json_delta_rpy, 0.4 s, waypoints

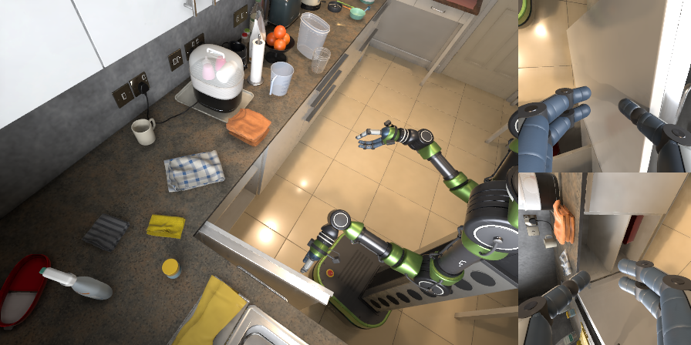R 467 -130 1041, 70 43 -57, -44 -38 -82, 32, tips 0 -25 146, 12 24 146, -12 23 147. L 310 417 867, -5 39 -92, -11 91 39, 31, tips 0 24 145, 12 -24 146, -12 -24 147. Base. Camera 346 778 1903, 31 -44 -84, -73 -68 9

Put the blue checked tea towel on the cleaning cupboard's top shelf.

{"right": {"position": {"x": 6.2, "y": 58.2, "z": -21.4}, "rotation": {"roll": -4.9, "pitch": 7.2, "yaw": 11.8}, "index": {"index_x": 0.0, "index_y": 0.6, "index_z": 0.3}, "middle": {"middle_x": 0.0, "middle_y": 1.0, "middle_z": 0.0}}, "left": {"position": {"x": 13.6, "y": -19.7, "z": 81.6}, "rotation": {"roll": -2.6, "pitch": 2.5, "yaw": 1.4}, "thumb": {"thumb_x": 0.0, "thumb_y": 0.6, "thumb_z": -0.2}, "index": {"index_x": 0.0, "index_y": 0.1, "index_z": -0.1}, "middle": {"middle_x": 0.0, "middle_y": 0.1, "middle_z": 0.1}}, "base": {"forward": 0.2, "left": 0.1, "turn_left": 0.0}}
